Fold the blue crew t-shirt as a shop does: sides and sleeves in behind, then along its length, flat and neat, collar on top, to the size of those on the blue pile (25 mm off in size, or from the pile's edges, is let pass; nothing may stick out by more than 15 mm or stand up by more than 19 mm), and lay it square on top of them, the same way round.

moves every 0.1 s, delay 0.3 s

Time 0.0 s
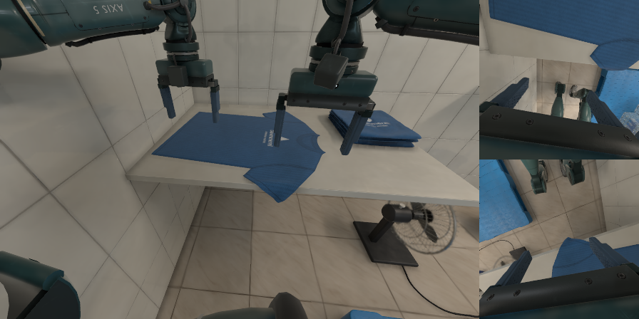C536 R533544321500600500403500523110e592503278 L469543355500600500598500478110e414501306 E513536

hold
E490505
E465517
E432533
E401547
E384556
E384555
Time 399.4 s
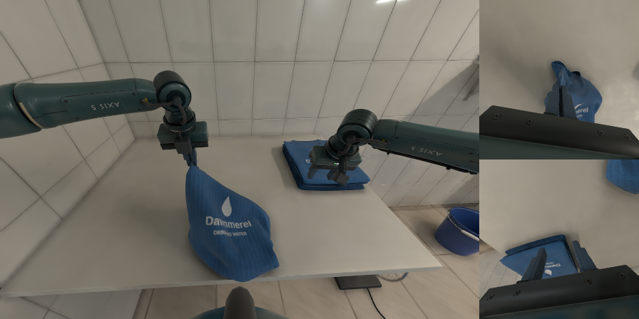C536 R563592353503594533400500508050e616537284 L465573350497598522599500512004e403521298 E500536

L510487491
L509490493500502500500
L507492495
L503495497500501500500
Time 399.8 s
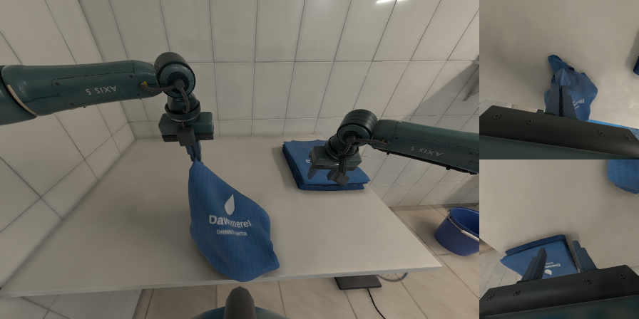C536 R563592353503594533400500508050e616537284 L470567345499598521600499508004e405518298 E500536

L501498499
hold
hold
hold
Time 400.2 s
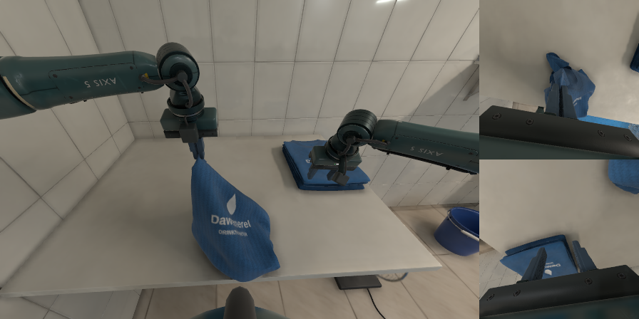C536 R563592353503594533400500508050e616537284 L472564344499598521600500507004e406517298 E500536

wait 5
L504499501500501500500
L509499503500502499500
L513499504
L514499505500502498500
L517498506500502498500
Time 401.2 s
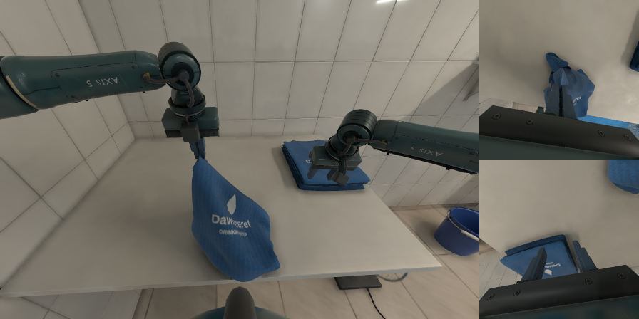C536 R563592353503594533400500508050e616537284 L474564344500598521600499505004e407517299 E500536

L519498507500502497500
L520498508500502497500
L521499509501502497500
L522500510501502497500
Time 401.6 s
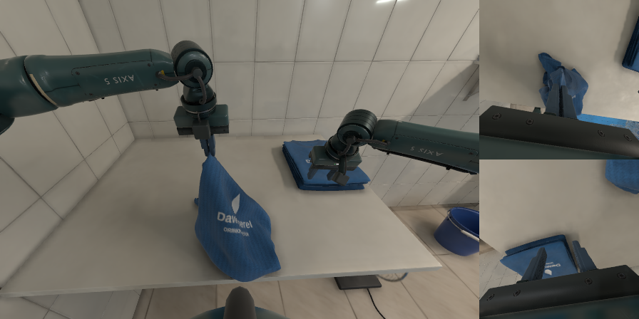C536 R563592353503594533400500508050e616537284 L481563347503598521600496503004e413517302 E500536

L522500510500503497500
L522500511500503496500
L522501512501502496500
L521503512501502497500
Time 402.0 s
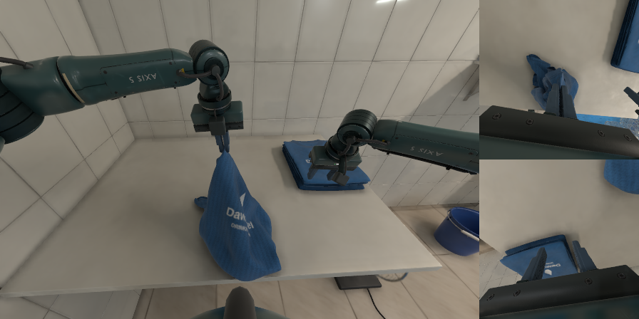C536 R563592353503594533400500508050e616537284 L490563351508598521600492500004e420518305 E500536

L520505512501502497500
L519506513501502497500
L518507513501502497500
L517508512501503497500
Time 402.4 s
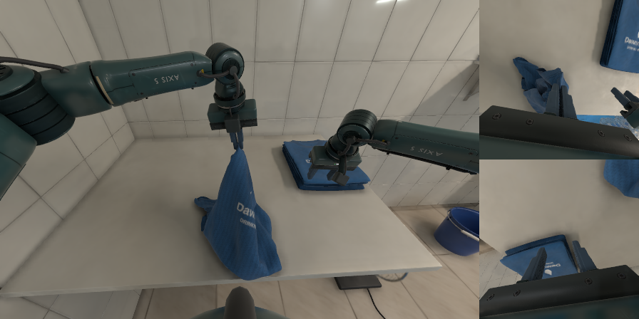C536 R563592353503594533400500508050e616537284 L500565357513597521599487497004e428520308 E500536

L515508511501502497500
L513507511501501497500
L512507510501502497500
L510506508
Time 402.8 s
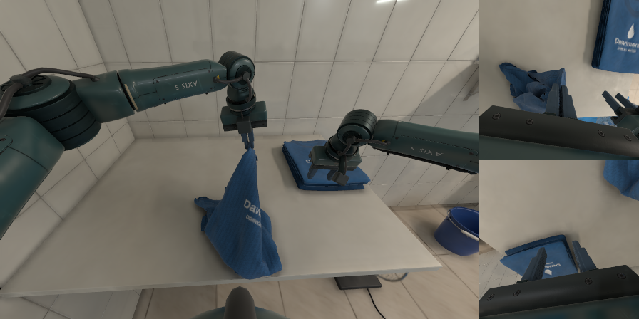C536 R563592353503594533400500508050e616537284 L507568362518596522598483493004e435524310 E500536

L508505506501501499500
hold
L501501501
hold
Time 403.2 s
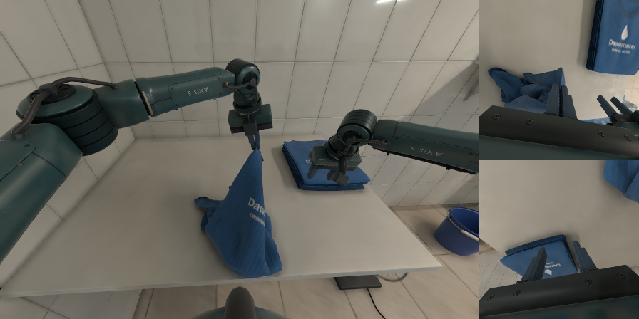C536 R563592353503594533400500508050e616537284 L512571366521595522598481491004e439526310 E500536

hold
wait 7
R497499494501503502496 L500499501
R494498488502507504500 L500498501500499499500
R492498486502509504500 L500498501
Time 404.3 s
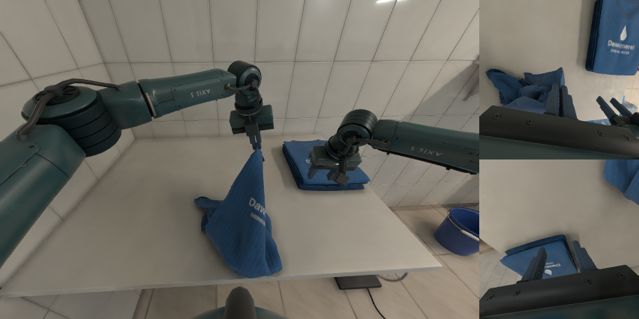C536 R563592353503594533400500508050e616537284 L512571366521595523598481491004e439526311 E500536

R492498486501509505500 L500498502499499499500
R492498486501509505500 L501498502499498500500
R492498486501510505500 L501497502500498500500
R491498485501511506500 L500496502500498499500
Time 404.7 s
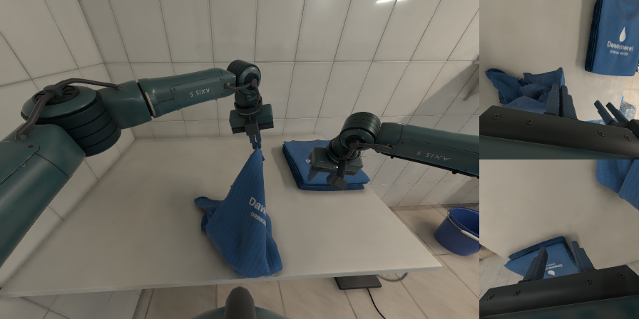C536 R560591348502593536402495518046e618537282 L512570367521595523598480492004e440526311 E500536

R490499485501511506500 L500497503500498499500
R490499485500511506500 L500497503500498500500
R490498486500511506500 L500496503500498500500
R490498486501511506500 L500496503499498499500
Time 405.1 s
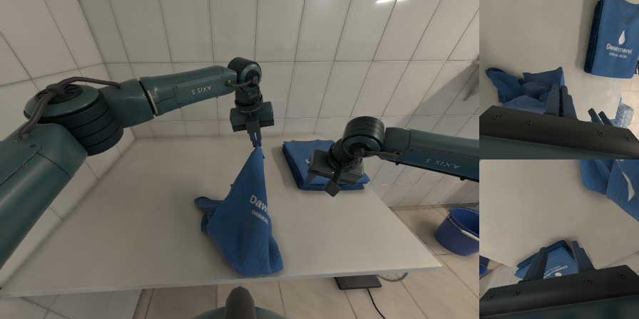C536 R556590342499593537407486533046e619538280 L512569367521595523598479496004e441526310 E500536

R489499486501512507500 L501496503499497499500
R489499487501512507500e500499500 L501497503500497499500
R489499488500512507500e498497502 L501496503500498499500
R488500490500513507500 L500496503500497499500
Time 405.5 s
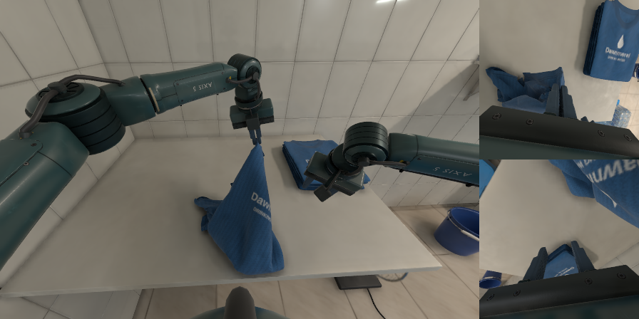C536 R552590335498592539416477548046e619538280 L512567369521595523598479499004e443525310 E500536

R487500491501513508500 L500496503
R487500491501513508500 L500496504500498500500
R487500491500513508500 L501496503499497499500
R487500492500514509500 L501496503499497499500
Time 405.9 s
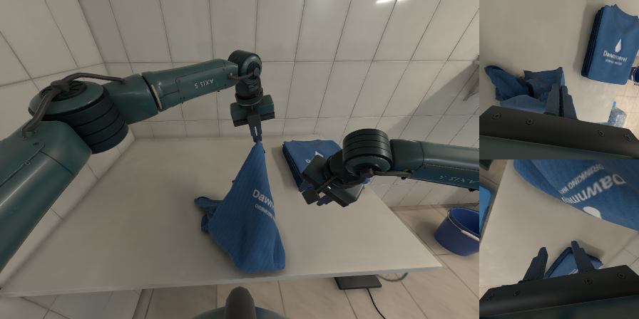C536 R547589330496591541430468564046e618538281 L512566370521595524597478503004e444524310 E500536

R486500492501514509500 L500496503500498500500
R486500492501514509500 L500496503500498500500
R486500492500514509500 L500497503500497499500
R486500493500514510500 L500497503
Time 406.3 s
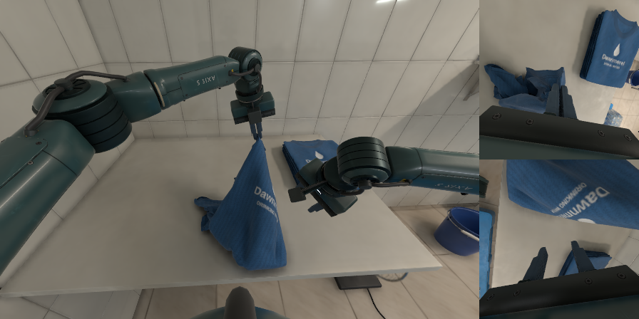C536 R541589327493590543449460576046e616539284 L512564372521595523597477507004e446524310 E500536

R486500493500514510500 L500497503500498499500
R486500493500514509500 L501497502
R486500494500514509500e490500510 L501498501499498500500
R486500496499514510500 L500498501
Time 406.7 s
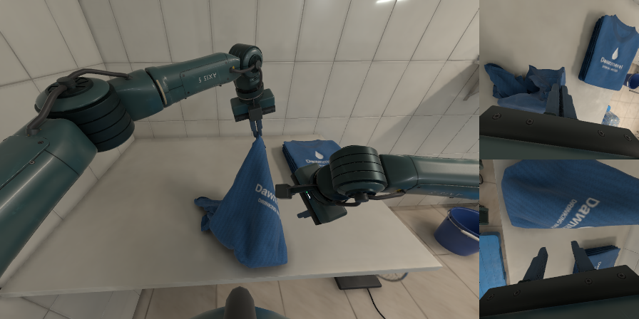C536 R535589324490588546473453584046e614541287 L512563373520595524597477510004e447523310 E500536

R486500496499514510500 L500498501500499500500
R485500496498515509500 L500499501
R485500497498515509500
R485500499498515509500
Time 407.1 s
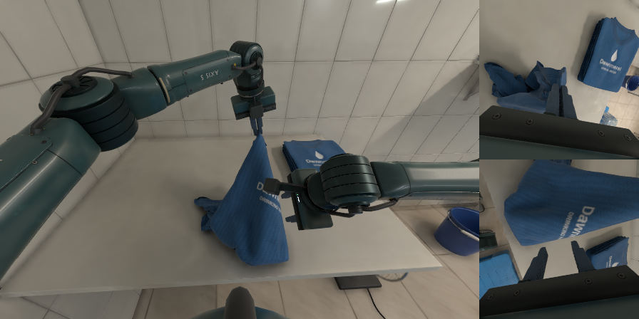C536 R528589321487587548498452588046e609542292 L512562373520595524596477513004e448523309 E500536

R485500500498515509500
R485501500497515508500
R485501500497514508500
R485501501498514508500
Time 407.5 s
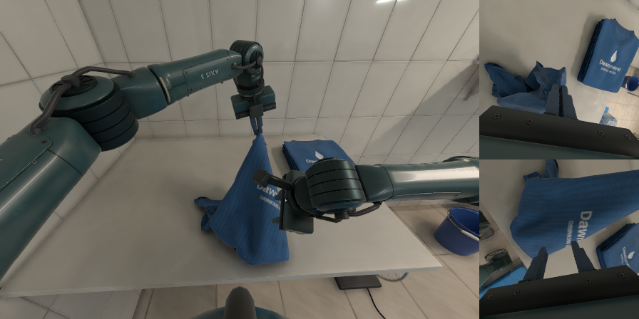C536 R522589320486586549525455586046e603545297 L512562374520595524596477513004e448523309 E500536

R485501502498515508500
R485501502498515508500
R486502502498515508500
R486502503498515508500
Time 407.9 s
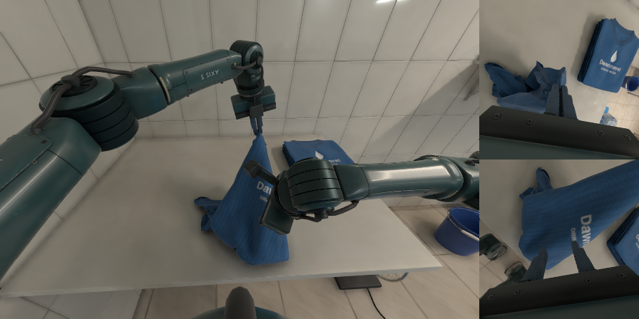C536 R515590321487586548548463579046e595548302 L512562374520595524596477513004e448523309 E500536

R486502503498515508500e485505507
R486502503498514508500e485505506
R486502503498514508500e486505506
R486502504498514508500e485508505
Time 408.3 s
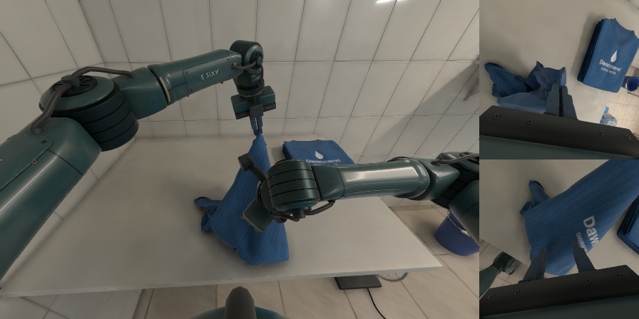C536 R509590322488586549569472566046e588551305 L512562374520595524596477513004e448523310 E500536

R486501504498514507500e484508505
R487502504498513507500e486506504
R487503504498513507500e485508503
R487503505498513507500e485508503
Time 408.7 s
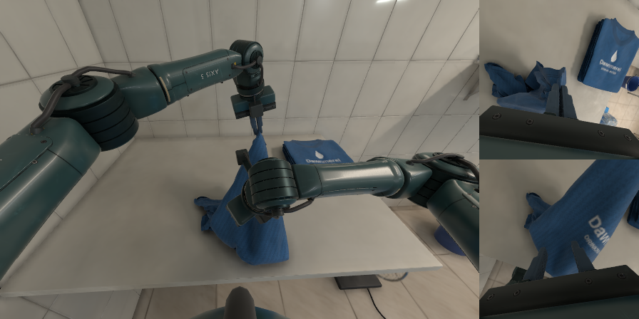C536 R503591323488586549585483550046e581554307 L512561374520595524596477513004e448523309 E500536

R487504506498513506500
R488504507498513505500
R488504507497513505500
R488504507497512505500
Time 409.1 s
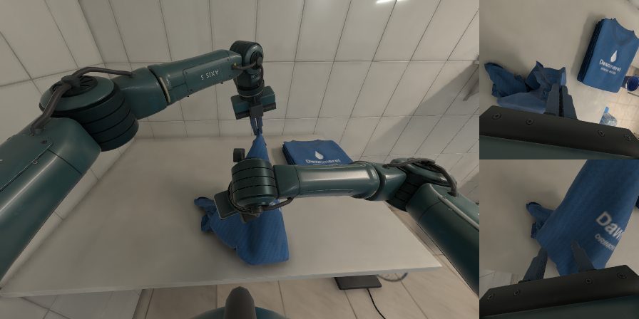C536 R497593325489587549594494532046e575557309 L512562374520595524596477513004e448523310 E500536

R489505508498512504500
R489505508498512504500
R489504508498511504500
R490504509498511503500
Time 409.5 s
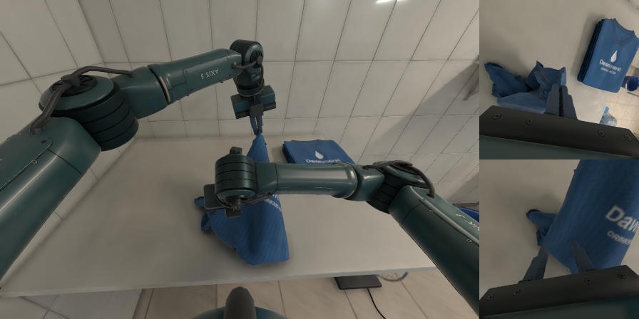C536 R492594329492588547599502513046e568559310 L512561374520595524596477513004e448523309 E500536

R490505508498511503500
R490505508498510503500
R491505508498510503500
R491504508498509503500
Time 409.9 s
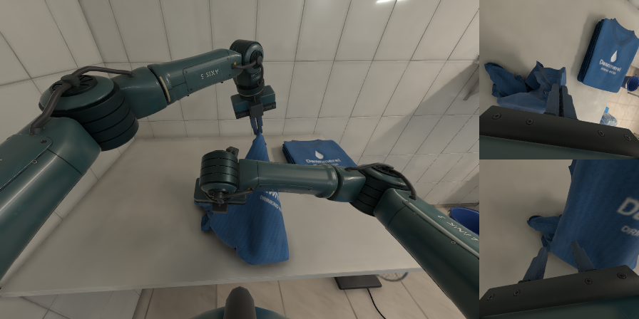C536 R487596332496589545600507495046e562561310 L512561374520595524596477513004e448523309 E500536

R492504507498508503500
R496502504499505502500
hold
R500500500
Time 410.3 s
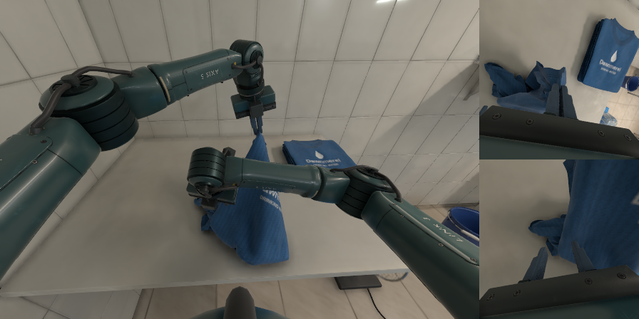C536 R483598336498590543597511481046e556563310 L512561374520595524596477513004e448523309 E500536

hold
hold
R501500499 L501500499 B501501500
R503500497 L503500497 B502502500
R504500496 L504500496 B504504500
